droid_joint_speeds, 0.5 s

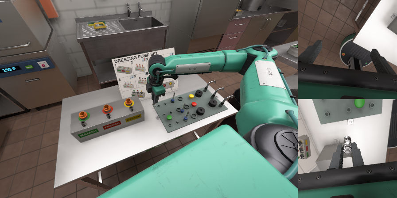R joints 87 58 -94 121 -95 85 -22, 487 -258 169, 1 0 -100, -100 8 -1, 19. L joints 94 78 -84 122 96 -98 60, 449 392 276, 0 0 -100, 26 -97 0, 110. Torso joints 670. Base. Head -27 48. Camera 124 -36 651, 59 -30 -75, -46 -89 0

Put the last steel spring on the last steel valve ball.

[0.17, -0.56, 0.10, -0.43, 0.21, 0.16, 0.12, 0.85, 0.01, 0.00, 0.01, 0.00, 0.01, -0.02, 0.00, 0.00, -0.008, 0.000, 0.000, 0.000, 0.00, 0.00]
